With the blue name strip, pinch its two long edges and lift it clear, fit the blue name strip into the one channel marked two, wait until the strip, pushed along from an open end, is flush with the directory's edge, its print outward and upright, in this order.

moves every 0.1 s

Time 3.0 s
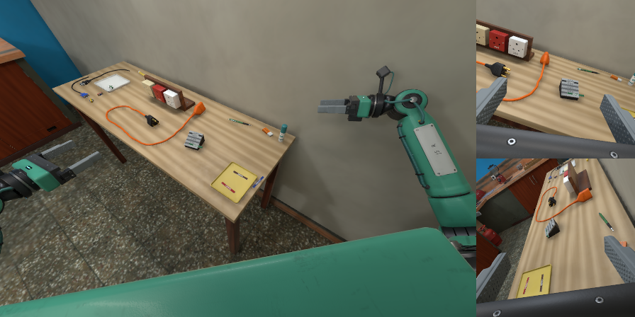C551 R567588377411526537544536582110e638613275 L392595336544517588590493456110e371629206

R500499499 L500499499500500500494
L507501499497500502500
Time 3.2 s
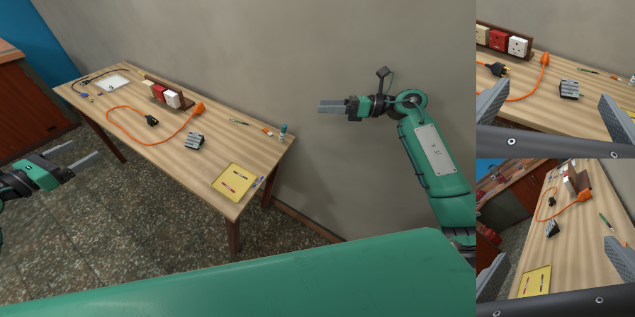C551 R567588377411526536544536582110e638613275 L392595336544517588590493456104e371629206

L519503500493501504489
L534505501487502507500
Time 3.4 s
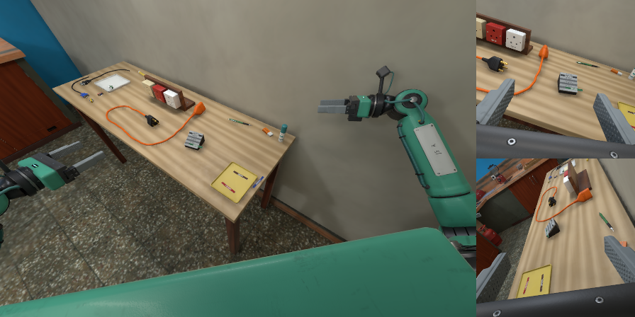C551 R567588377411526537544536582110e638613275 L397596337544524586589493456093e369626206

L547508502483502510488e471475528
L554510502482502511500e474478542
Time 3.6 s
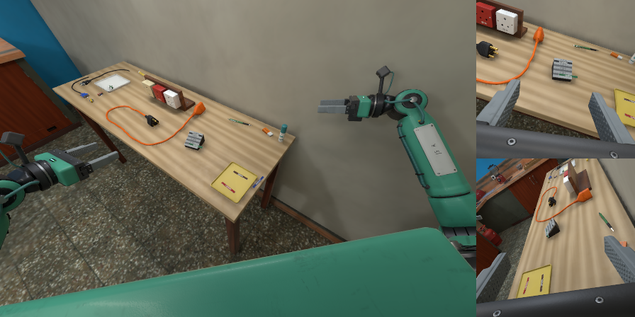C551 R568588377411526537544536582110e638613275 L408598337543539582589495456081e363621211

L556510501482502511488e482486553
L555510500484503510500e493494561
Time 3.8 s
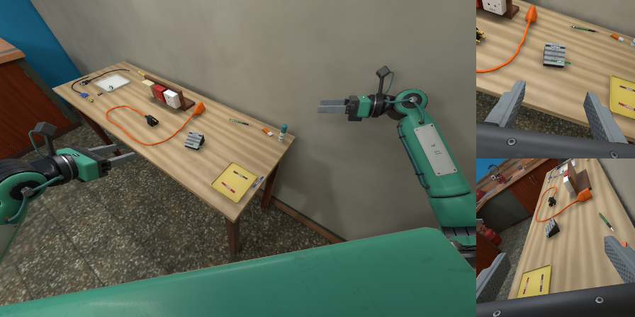C551 R567588377411526537544536582110e638613275 L419600338540552576589496455069e359618222

L555510499485503509489e505502567
L556510499486503508500e516508570
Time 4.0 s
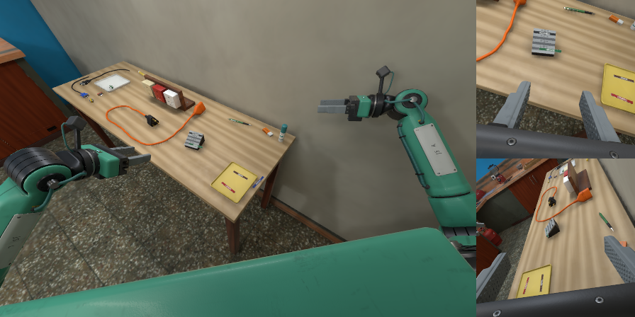C551 R567588377411526537544536582110e638613275 L431603338538562569589497454058e359618235

L556510499487503508488e526510571
L556511500489503507500e533511567
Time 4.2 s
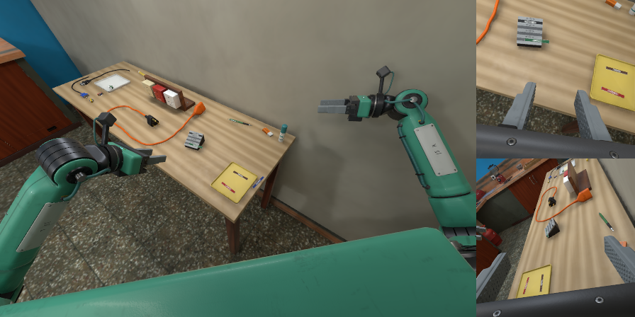C551 R568588377411526537544536582110e638613275 L442605338535570563588498452046e364621250

L556511500490503507489e539511563
L555512499490504506500
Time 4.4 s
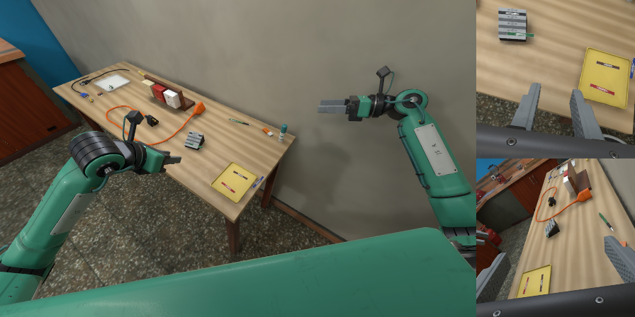C551 R568588377411526537544536582110e638613275 L454608338533575557587499451035e372623263

L555512499491504506488
L555513500492503506500e538497549
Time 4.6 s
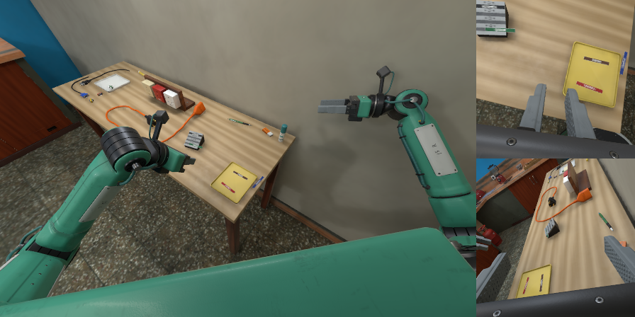C551 R568588376411526537544536582110e638613275 L465611338531580551586500449023e381624274

L554514500492503505500e528482549
L553515500492503505500e524477546
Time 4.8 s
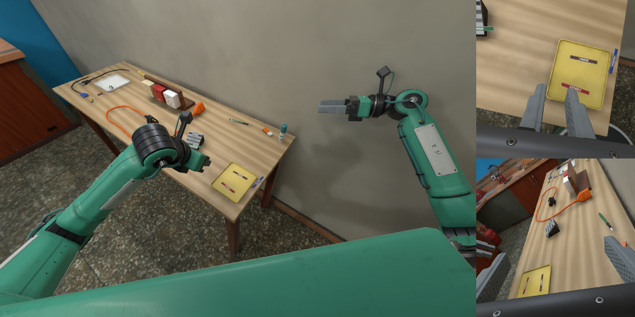C551 R567588376411526537544537582110e638613275 L476614338528584546585500447023e387621284

L552517501493504505500e528478542
L552518501494504505500e534484536
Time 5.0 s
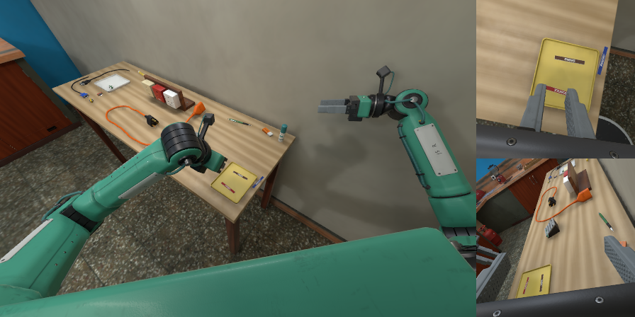C551 R567588376411526537544536582110e638613275 L488618339526587541583502445023e393616293

L551520501494504504497e535484532
L549524502493504504497e538489526
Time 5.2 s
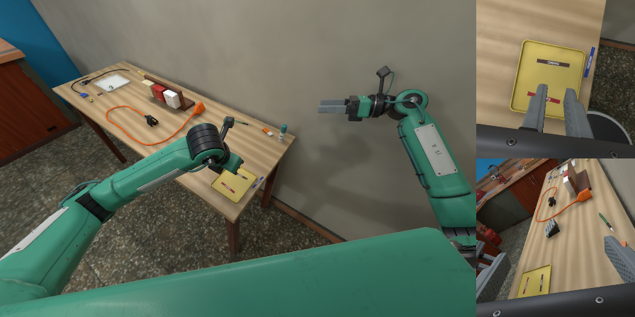C551 R567588376411526537544536582110e638613275 L498622339523590537582502443020e401613300

L546527504493504505500
L540529504493505505500
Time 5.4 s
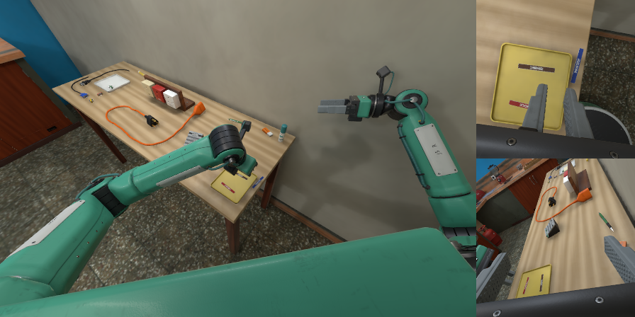C551 R567588376411526537544536582110e638613275 L508628340520593531580503440020e410612304

L531529504493505505500
L520526504494504505500
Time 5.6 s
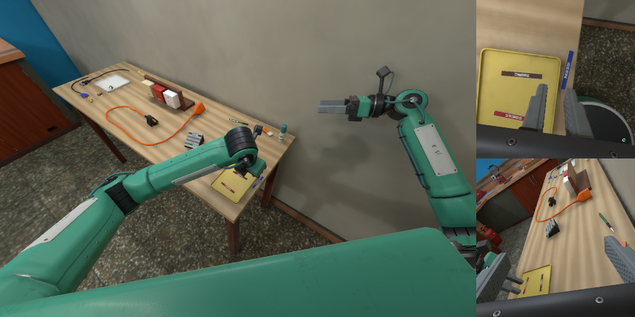C551 R567588376411526537544537582110e638613275 L514635341517595526578503437020e417612306

L511521503495503504500
L505514501496502502500
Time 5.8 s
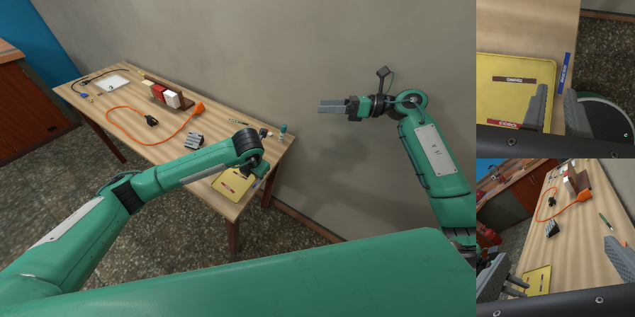C551 R567588376411526537544536582110e638613275 L516639342515596522576503436020e421613307

L501506500
L499500499500500500500
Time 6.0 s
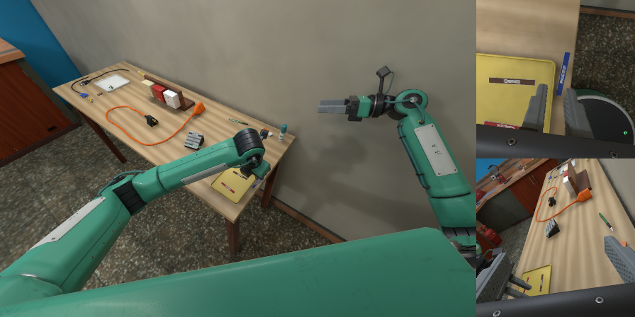C551 R567588376411526537544536582110e638613275 L516640342515597521576502435020e421613307

hold
hold
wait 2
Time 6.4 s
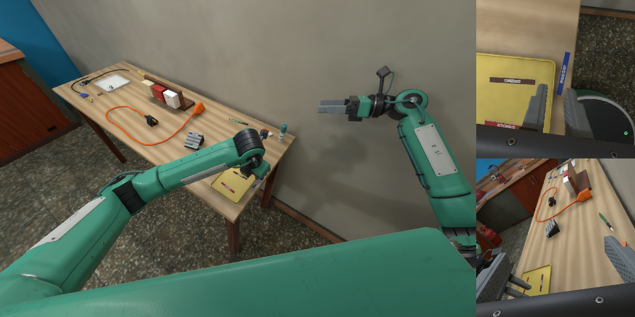C551 R567588376411526537544536582110e638613275 L516640342515597521576503435020e421613307

L499498499
hold
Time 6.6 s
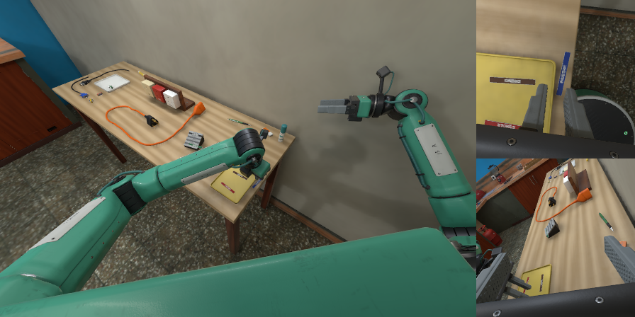C551 R567588376411526537544536582110e638613275 L516639342515597521576503435020e421613307

hold
L500500499500500500496
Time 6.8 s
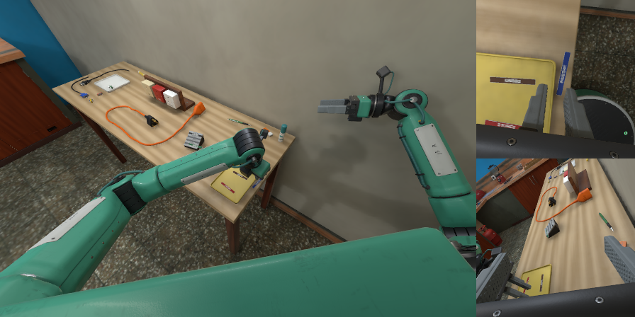C551 R567588376411526537544536582110e638613275 L516639342515597521576503435020e421613307

L504503503498500501500
L510506507495501503500
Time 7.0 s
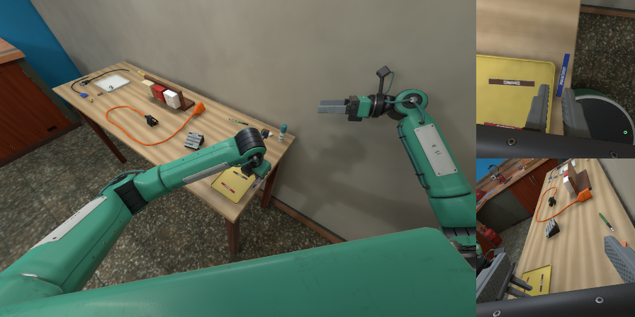C551 R567588376411526537544536582110e638613275 L517641343514597519576502435016e422613307

L515511510492501506500
L517514512490501508500
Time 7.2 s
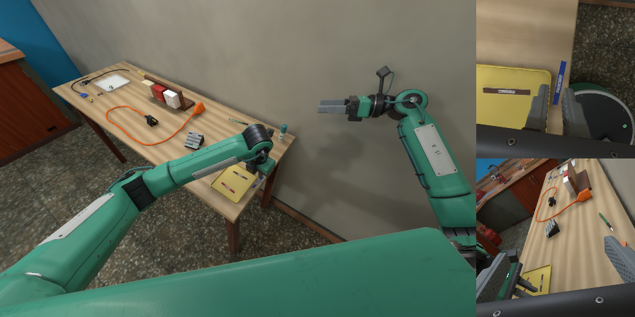C551 R567588376411526537544536582110e638613275 L520643346509599513576502434016e428611309

L516517511488501508500
L512517508488501508500
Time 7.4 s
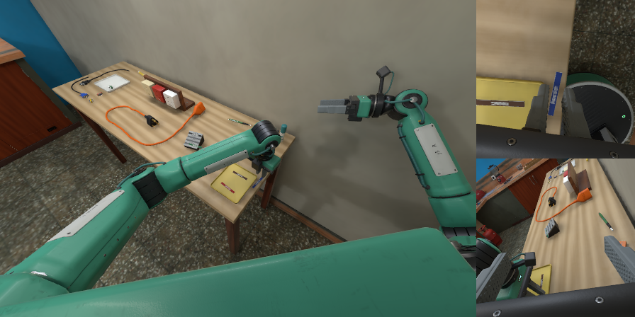C551 R567588376411526537544537582110e638613275 L524647348503600503575500434016e435609311

L507516504493501505500
L504514502
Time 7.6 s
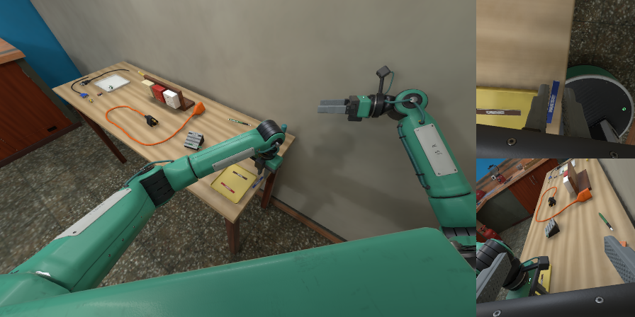C551 R567588376411526537544537582110e638613274 L525651349499600499574500433016e441608311

L501512500500500500500
L500509499
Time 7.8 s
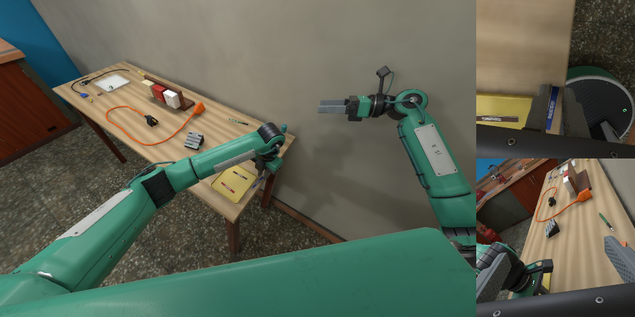C551 R567588376411526537544536582110e638613275 L526653349499600499575500433016e442609311

L499506499
L499504499
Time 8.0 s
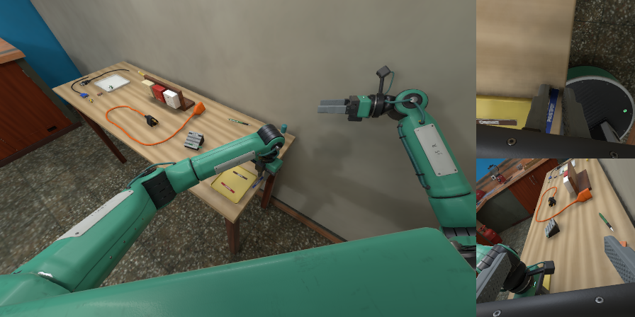C551 R567588376411526537544536582110e638613275 L525654349499600499575500433016e442609311

L499503499
L499502499
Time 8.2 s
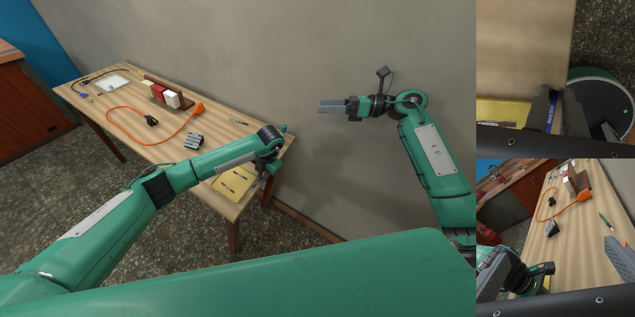C551 R567588376411526537544536582110e638613275 L525655349499600499575500433016e442609310

hold
hold
L499501499500500500497
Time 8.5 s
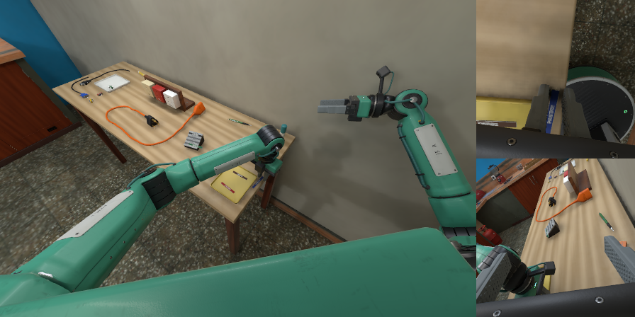C551 R567588376411526537544536582110e638613275 L525655349499600499575500433016e441609311

hold
L500501499500500500497
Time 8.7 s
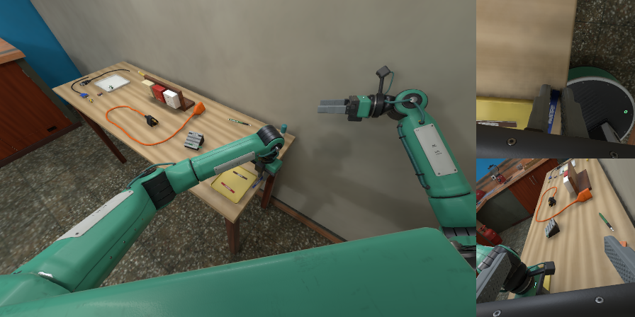C551 R567588376411526537544536582110e638613275 L525655349499600499575500433013e441609311

hold
L500501499500500500497
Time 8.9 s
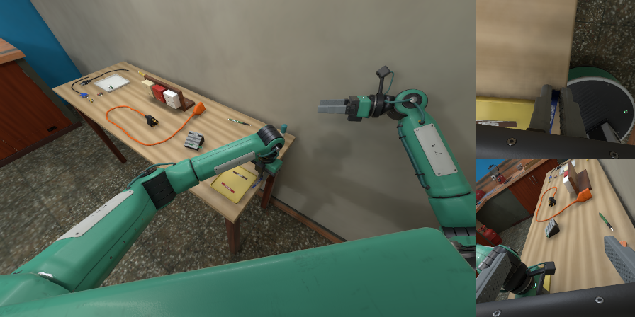C551 R567588376411526537544536582110e638613275 L526655349499600500575500433010e442609311

hold
hold
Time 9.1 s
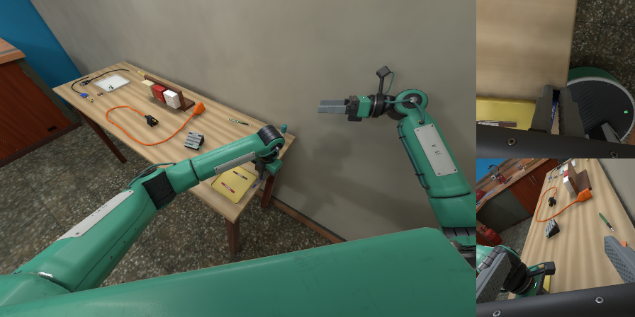C551 R567588376411526537544536582110e638613275 L526655349499600500575500433008e442609311

L499501499
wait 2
L499499500
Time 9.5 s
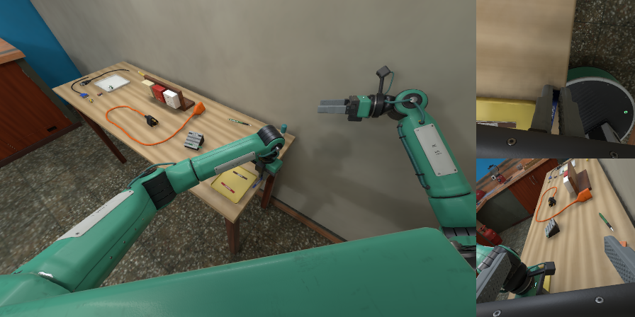C551 R567588376411526537544536582110e638613275 L526655349499600500575500433008e442609311

L500497503500499500500
L504496509500497500500e511498501
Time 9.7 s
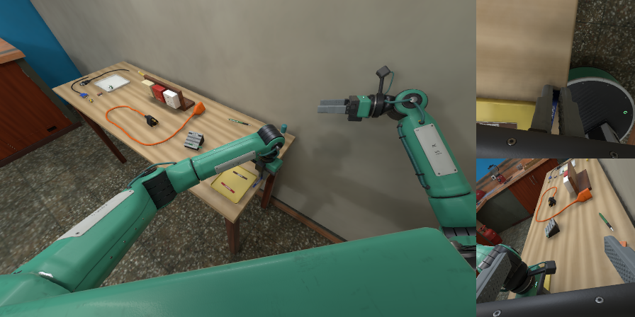C551 R567588376411526537544537582110e638613275 L526655350499600499575500434008e442609311

L507496514500496500500
L509498516500495500500
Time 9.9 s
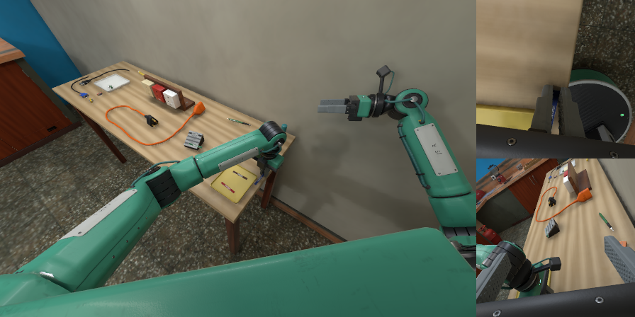C551 R567588376411526537544537582110e638613275 L528654354499600499577500437008e445608311

L508499515500495500500
L505502510500496500500
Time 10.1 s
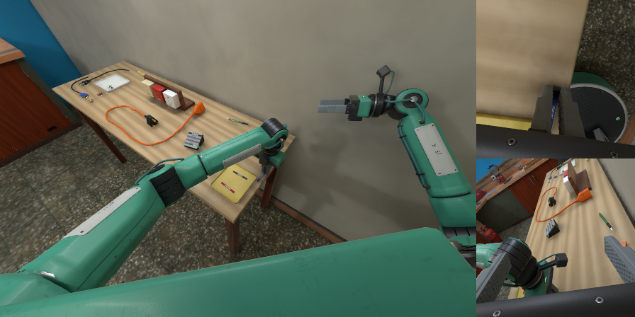C551 R567588376411526537544536582110e638613275 L530654357499600499580500439008e448606312

L502502505501498500508
L500501501
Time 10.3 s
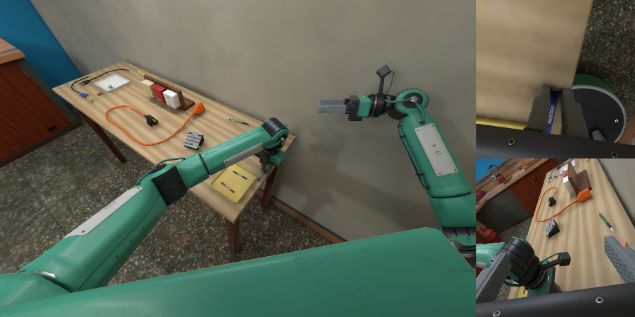C551 R567588376411526537544536582110e638613275 L530655358499600499580501440016e450606312

hold
hold
hold
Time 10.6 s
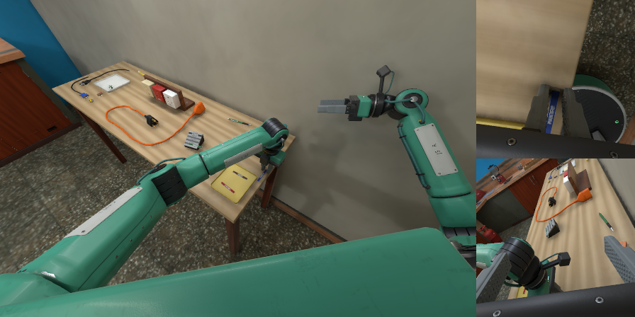C551 R567588376411526537544536582110e638613275 L530655358499600499580501440016e450606312

L498498496
L496497494
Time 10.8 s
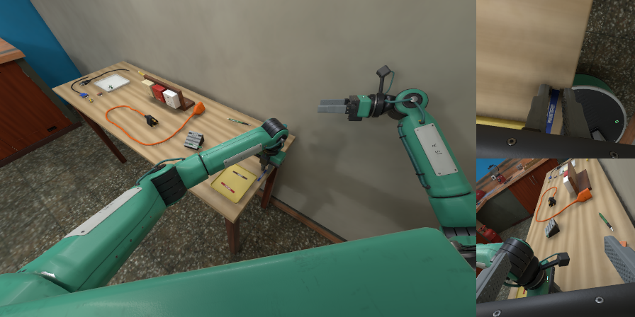C551 R567588376411526537544537582110e638613275 L530654357499600500580501440016e449606312

L492497489
L489498486
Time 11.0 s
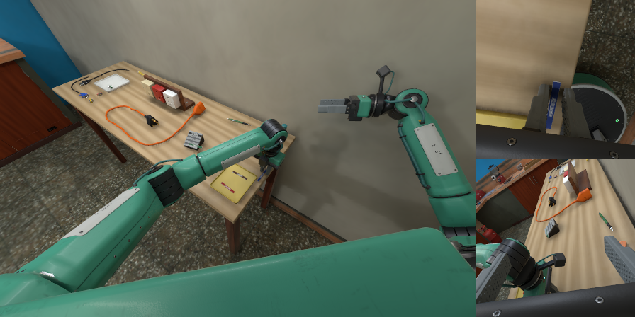C551 R567588376411526536544537582110e638613275 L528654355499600500580501440016e447607311

L490500487
L493501490
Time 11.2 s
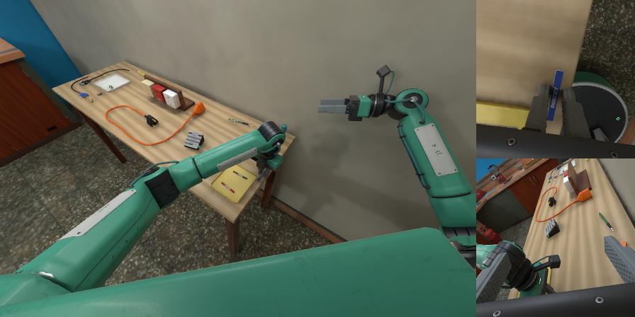C551 R567588376411526537544536582110e638613275 L526654353499600500580501440016e444608311

L496501495
L499501498
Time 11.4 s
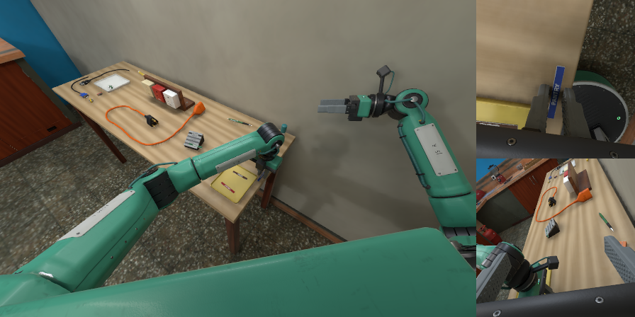C551 R567588376411526537544536582110e638613275 L526655352499600500580501440016e443609311

hold
L499501499
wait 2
L499501499499500500497
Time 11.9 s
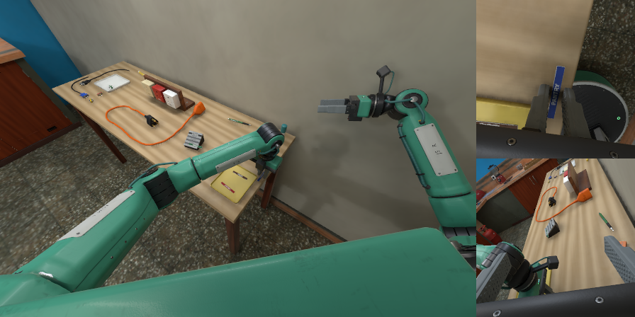C551 R567588376411526537544536582110e638613275 L526655352499600500580501440016e443609311

hold
hold
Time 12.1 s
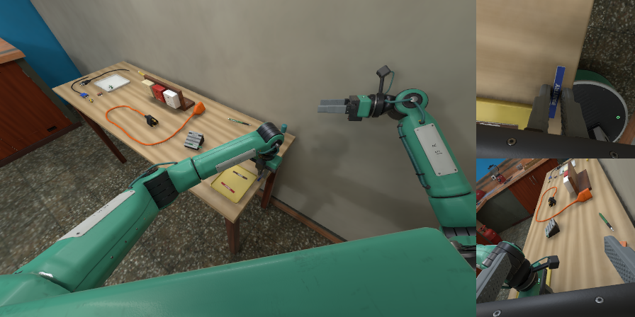C551 R567588376411526537544536582110e638613275 L526655352499600499580500440013e443609311

L500501499500500500497
hold
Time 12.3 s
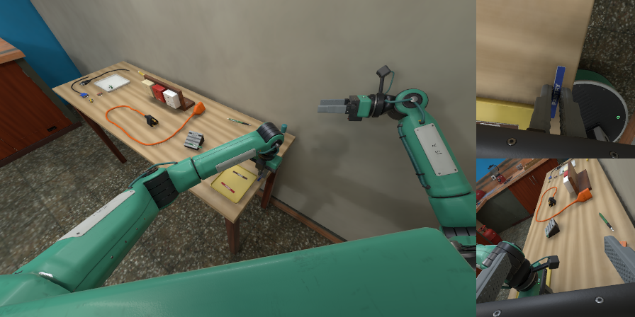C551 R567588376411526537544536582110e638613275 L526655352499600499580500440011e443609311

L500501499500500499497
hold
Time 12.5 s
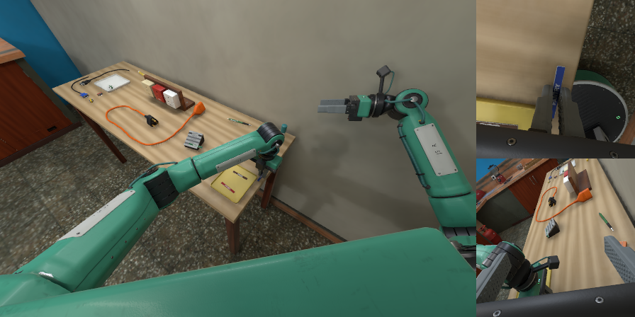C551 R567588376411526537544536582110e638613275 L526655352499600499580500440008e443609311

hold
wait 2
L499494499
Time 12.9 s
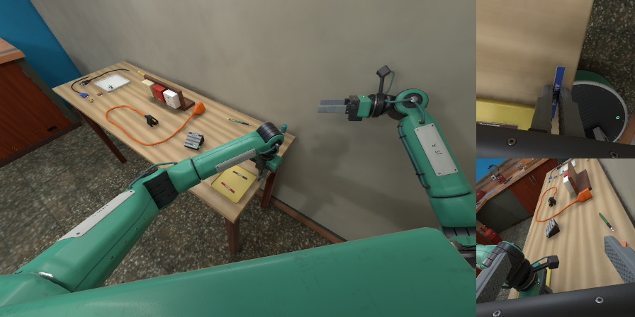C551 R567588376411526537544536582110e638613275 L526655352499600499580500440008e443609311

L499485500501501500500
L498474502507506498500
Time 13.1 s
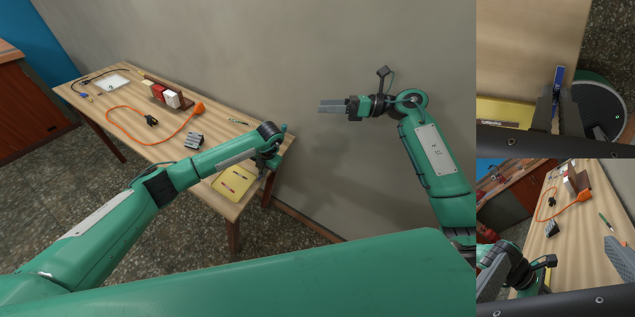C551 R567588376411526537544537582110e638613275 L526652352499600499580500440008e443608311

L495467505513512497500e483490506
L487463509517518496500e471488506
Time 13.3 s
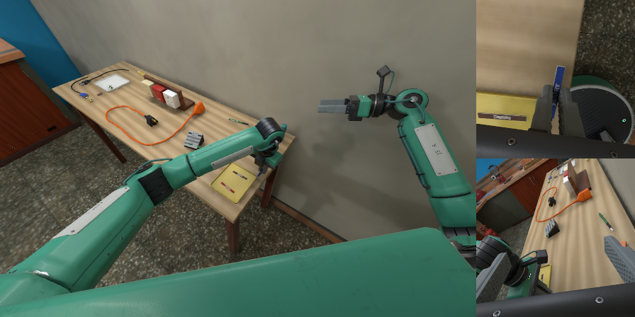C551 R567588376411526536544537582110e638613275 L525646353502600508575504434008e439606312

L481461514519523495500e462486506
L471466518519525496500
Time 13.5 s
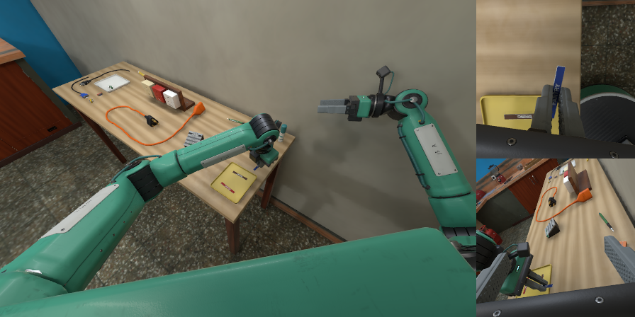C551 R567588376411526537544536582110e638613275 L521638356508597521564511424008e431604314

L463472521517524497500
L457481522513522498500
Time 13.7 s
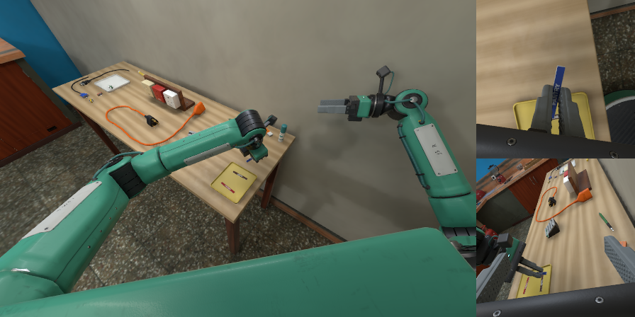C551 R567588376411526537544536582110e638613275 L514632361514594531550520416008e420600314

L454487522509520499500
L453492521507518500500
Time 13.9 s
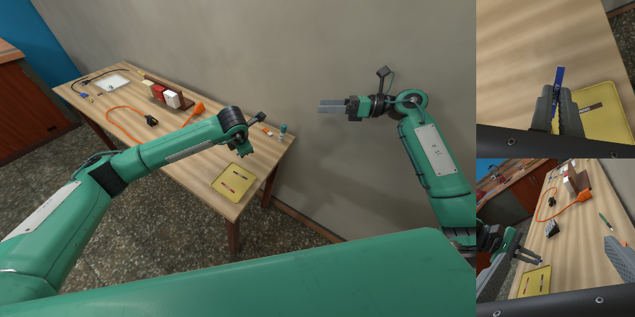C551 R567588376411526537544536582110e638613275 L505630365520592535537526411008e409598312

L453494522506516500500
L453497521505515499500
